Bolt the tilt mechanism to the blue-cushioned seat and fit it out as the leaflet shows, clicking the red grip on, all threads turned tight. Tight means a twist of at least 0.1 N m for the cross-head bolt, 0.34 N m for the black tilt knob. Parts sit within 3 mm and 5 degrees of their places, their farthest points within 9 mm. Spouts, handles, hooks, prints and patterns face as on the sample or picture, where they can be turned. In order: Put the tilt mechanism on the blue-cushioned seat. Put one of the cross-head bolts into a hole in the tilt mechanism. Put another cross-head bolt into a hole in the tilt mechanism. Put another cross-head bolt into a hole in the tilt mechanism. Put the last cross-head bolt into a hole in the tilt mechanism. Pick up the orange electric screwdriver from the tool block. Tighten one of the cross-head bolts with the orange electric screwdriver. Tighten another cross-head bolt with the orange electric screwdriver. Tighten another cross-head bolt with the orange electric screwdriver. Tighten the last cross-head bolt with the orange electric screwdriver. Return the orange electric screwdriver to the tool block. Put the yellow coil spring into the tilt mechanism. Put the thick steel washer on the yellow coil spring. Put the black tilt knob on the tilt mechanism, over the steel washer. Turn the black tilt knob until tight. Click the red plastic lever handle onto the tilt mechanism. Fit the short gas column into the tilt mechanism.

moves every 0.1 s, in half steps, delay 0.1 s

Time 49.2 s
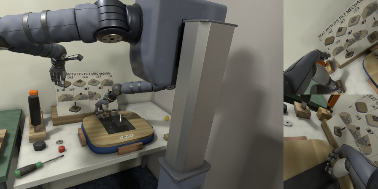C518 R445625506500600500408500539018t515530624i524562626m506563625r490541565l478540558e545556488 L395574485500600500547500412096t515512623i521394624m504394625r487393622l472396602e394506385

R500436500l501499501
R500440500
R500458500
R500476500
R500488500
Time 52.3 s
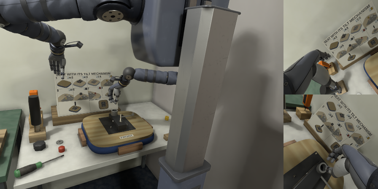C518 R467598503499600500429500571017t515531624i524563626m506563625r490541566l479539560e566549483 L395558485500600500547500412096t515512623i521394624m504394625r487393622l472396602e394490385

R569518489500536500500
R570520488498536499500
R571518489500536497500
R570518491501536498500
R569518489500536500500
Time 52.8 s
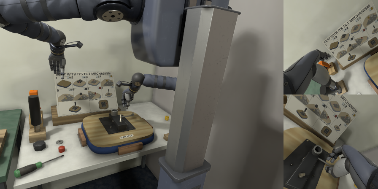C518 R487603500500600500458500591017t515531624i524563626m506563625r490541566l479539560e579553473 L395558485500600500547500412096t515512623i521394624m504394625r487393622l472396602e394490385

R569518489500536500500e537506468
R569518489501536498500
R570518491500536497500
R570518491498536499500
R569518489500534500500
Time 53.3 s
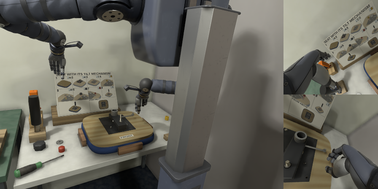C518 R506608497500600500491500600017t515531624i524563626m506563626r490541566l479539560e589555463 L395558485500600500547500412096t515512623i521394624m504394625r487393622l472396602e394490385

R569518489500534500500
R570518491501536498500e529496472
R569518489501536498500e527496473
R569518489500536500500e527496471
R569518489500536500500e526494469
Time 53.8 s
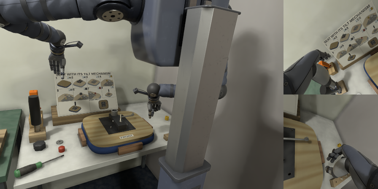C518 R525613495500600500525500597017t515531624i524563626m506563626r490541566l479539560e598554454 L395558485500600500547500412096t515512623i521394624m504394625r487393622l472396602e394490385

R570518491500536500500e524494471
R570518491498536499500e524494471
R569518489498536499500e521492471
R569516489501536498500e520490473
R569518489501536498500
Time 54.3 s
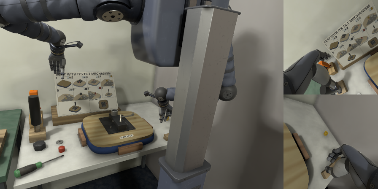C518 R544618492499600500557501582017t515531624i524563626m506563626r490541566l479539560e605552446 L395558485500600500547500412096t515512623i521394624m504394625r487393622l472396602e394490385

R563516490500532500500
R553516492500528500500
R538522495500520500500
R524528496498512499500
R511524499498506499500
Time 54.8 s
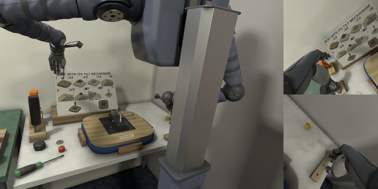C518 R560623490499600500577500563017t515531624i524563626m506563625r490541566l479539560e610550440 L395558485500600500547500412096t515512623i521394624m504394625r487393622l472396602e394490385

R503518500
R500510500
hold
hold
R496508502
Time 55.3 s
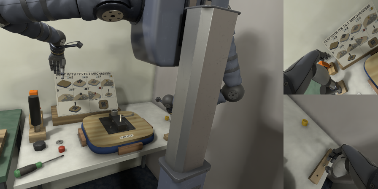C518 R562628489500600500579500561017t515531624i524563626m506563625r490541566l479539560e609551439 L395558485500600500547500412096t515512623i521394624m504394625r487393622l472396602e394490385

R492518504
R493524502
R496526502e491506508
R500524500e492504509
R500518500
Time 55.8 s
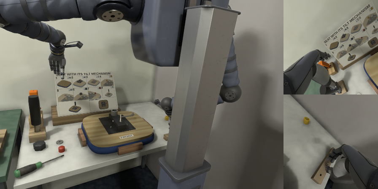C518 R560633490500600500579500561017t515531624i524563626m506563626r490541566l479539560e606552440 L395558485500600500547500412096t515512623i521394624m504394625r487393622l472396602e394490385

R500510500
hold
hold
Rt500504500i500495500m500495500
Rt500505500i500494500
Rt500505500i500494500m500495500
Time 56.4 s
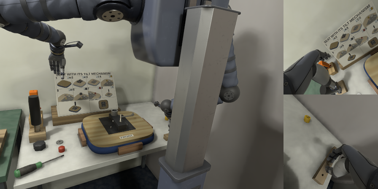C518 R560635490500600500579500561015t515531624i524562626m506562626r490541566l479539560e605552441 L395558485500600500547500412096t515512623i521394624m504394625r487393622l472396602e394490385

Rt500505500i500493500m500494500
Rt500505500i500494500m500495500
Rt500501499i499498499m500499499
Rt500504498i499499498m500498498r500500498l500500499
Rr500500497l500500497
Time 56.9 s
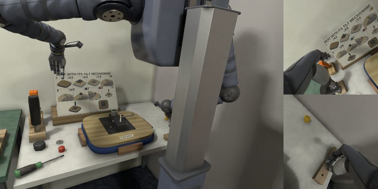C518 R560635490500600500579500561003t516536625i524552626m506556626r490541566l479539560e605552441 L395558485500600500547500412096t515512623i521394624m504394625r487393622l472396602e394490385

Rt500506499i500498500m500496499
Rt499505499r500500497l500500497
Rl500501498
Rr499501498
hold
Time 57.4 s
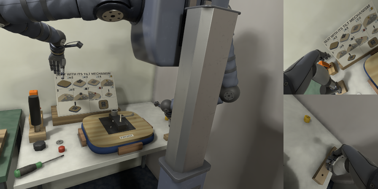C518 R560635490500600500579500561001t516538624i524552625m506556626r491541562l479539556e605552441 L395558485500600500547500412096t515512623i521394624m504394625r487393622l472396602e394490385

R500498500
R500488500
R497476500
R486456504500496500500
R473442511500490500500
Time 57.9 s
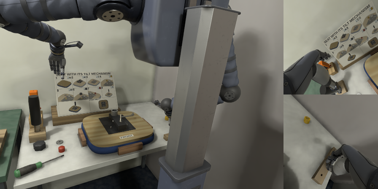C518 R560632490500600500579500561001t515538624i524552625m506556626r490541561l478540555e606552440 L395558485500600500547500412096t515512623i521394624m504394625r487393622l472396602e394490385

R449444520500482500500
R428456531500474500500e472512537
R410468537500468500500e459516546
R403476539500464500500e450516547
R400478539500464500500e445512548
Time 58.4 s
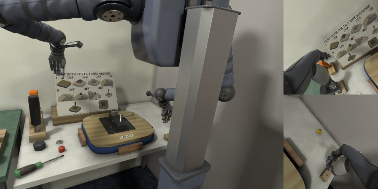C518 R544619496500600500565500576001t515538624i524552625m506556626r490541561l478540555e601554447 L395558485500600500547500412096t515512623i521394624m504394625r487393622l472396602e394490385

R400478539502464501500e443508549
R400478539502464501500m500495498
R401478540500464500500
R400478542499464502500
R399478541499464502500
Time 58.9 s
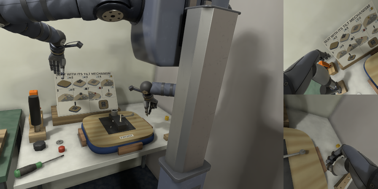C518 R516613507501600500536499593001t515538624i524552625m506556626r490541561l478540555e584556460 L395558485500600500547500412096t515512623i521394624m504394625r487393622l472396602e394490385

R400478539500464500500
R401480540502464501500e439484551
R404486537500464503500
R411496535499468502500
R430518528499474502500
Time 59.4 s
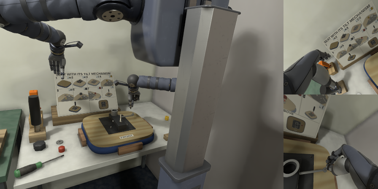C518 R489608518500600500502500600001t515537624i524552625m506556626r490541561l478540555e567553473 L395558485500600500547500412096t515512623i521394624m504394625r487393622l472396602e394490385

R452538520502482501500
R475550511502490501500
R492550504
R500540500
R501524498
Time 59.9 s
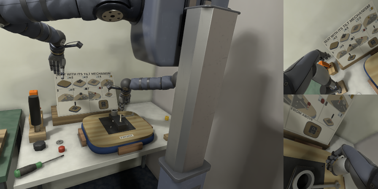C518 R477618523501600500486500599001t515537624i524552625m506556626r490541561l478540555e556550476 L395558485500600500547500412096t515512623i521394624m504394625r487393622l472396602e394490385

hold
hold
hold
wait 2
R500508500
R499516502
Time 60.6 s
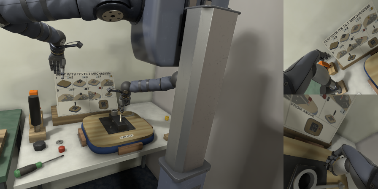C518 R477621523500600500487500599001t515537624i524552625m506556626r490541561l478540555e555550476 L395558485500600500547500412096t515512623i521394624m504394625r487393622l472396602e394490385

R499516502
R499512502
R500510500
R500510500
hold
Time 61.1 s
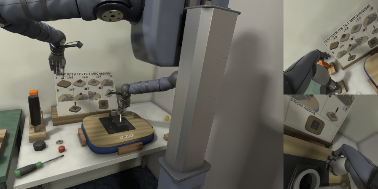C518 R476625524500600500487500599001t515537624i524552625m506556626r490541561l478540555e553549475 L395558485500600500547500412096t515512623i521394624m504394625r487393622l472396602e394490385

hold
hold
R500500500
R500502500
R500504500
hold
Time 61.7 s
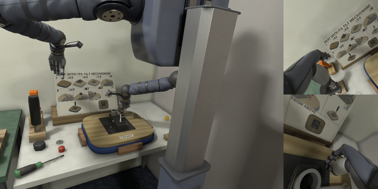C518 R476626523500600500487500599001t515537624i524552625m506556626r490541561l478540555e552549475 L395558485500600500547500412096t515512623i521394624m504394625r487393622l472396602e394490385

hold
hold
R500502500
R501504498
R501506498
R501506498
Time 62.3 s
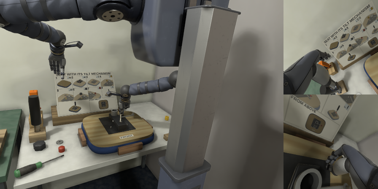C518 R476627523500600500487500599001t515537624i524552625m506556626r490541561l478540555e552549475 L395558485500600500547500412096t515512623i521394624m504394625r487393622l472396602e394490385

R502504501
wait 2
Rt500502500i500499500m500498499
Rt499500500i500501500m500500501
Rt500499500i500502500m500502500
Rt500497500i500503500m500503500
